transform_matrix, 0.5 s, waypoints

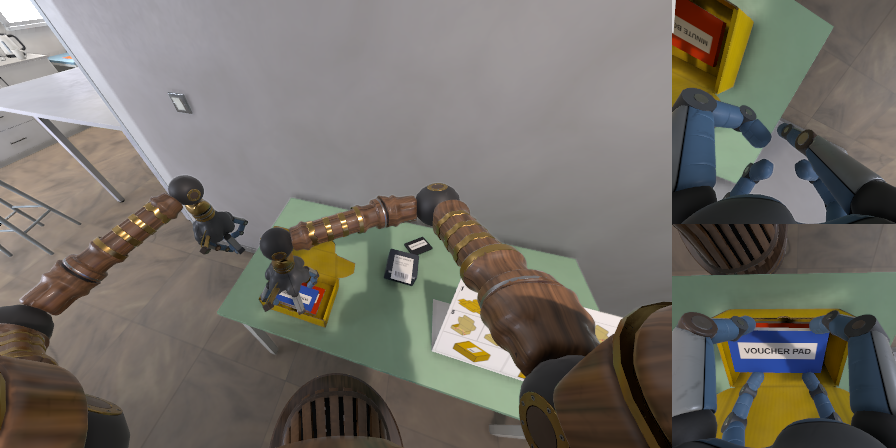R 452 122 131, 0 0 -100, 92 40 0, 106, tips 0 -66 178, 62 -1 178, -3 59 179, -60 0 179. L 618 357 177, 1 -8 -100, -79 61 -6, 14, tips 0 -1 178, 34 0 132, 0 -34 132, -34 0 132. Base. Camera 115 -1 863, 66 -4 -75, -6 -100 0
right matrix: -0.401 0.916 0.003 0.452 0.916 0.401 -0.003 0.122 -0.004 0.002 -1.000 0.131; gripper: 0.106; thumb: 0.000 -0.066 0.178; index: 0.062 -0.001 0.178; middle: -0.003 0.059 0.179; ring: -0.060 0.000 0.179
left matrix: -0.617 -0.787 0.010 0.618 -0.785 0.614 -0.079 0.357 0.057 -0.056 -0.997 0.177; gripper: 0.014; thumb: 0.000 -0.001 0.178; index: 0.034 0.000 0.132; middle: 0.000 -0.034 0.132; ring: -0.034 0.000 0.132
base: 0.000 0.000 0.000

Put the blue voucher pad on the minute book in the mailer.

right matrix: -0.401 0.916 0.003 0.483 0.916 0.401 -0.003 0.110 -0.004 0.002 -1.000 0.108; gripper: 0.091; thumb: 0.000 -0.060 0.177; index: 0.048 0.008 0.176; middle: 0.007 0.047 0.176; ring: -0.051 -0.007 0.177
left matrix: -0.617 -0.787 0.010 0.618 -0.785 0.614 -0.079 0.357 0.056 -0.056 -0.997 0.177; gripper: 0.013; thumb: 0.000 0.000 0.179
